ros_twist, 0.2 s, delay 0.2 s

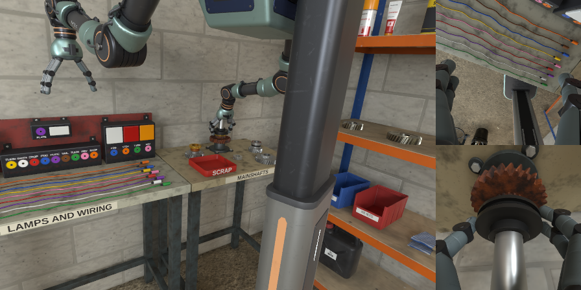R 498 -505 105, 33 -23 -91, 54 84 -2, 75, tips 0 -46 146, 12 45 147, -12 47 147. L 606 186 340, 0 0 -100, 0 -100 0, 126, tips 0 75 145, 12 -74 147, -12 -74 147. Base. Camera -283 598 449, 56 -77 -30, -80 -60 6

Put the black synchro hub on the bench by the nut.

right_twist: {linear: {x: 0.003, y: -0.001, z: 0.017}, angular: {x: 0.00, y: 0.00, z: 0.00}}
right_gripper: {position: 0.059}
right_thumb: {thumb_x: 0.000, thumb_y: 0.000, thumb_z: 0.000}
right_index: {index_x: 0.000, index_y: 0.000, index_z: 0.000}
right_middle: {middle_x: 0.000, middle_y: 0.000, middle_z: 0.000}
left_twist: {linear: {x: 0.000, y: 0.000, z: 0.000}, angular: {x: 0.00, y: 0.00, z: 0.00}}
left_gripper: {position: 0.126}
left_thumb: {thumb_x: 0.000, thumb_y: 0.000, thumb_z: 0.000}
left_index: {index_x: 0.000, index_y: 0.000, index_z: 0.000}
left_middle: {middle_x: 0.000, middle_y: 0.000, middle_z: 0.000}
cmd_vel: {linear: {x: 0.000, y: 0.000}, angular: {z: 0.00}}
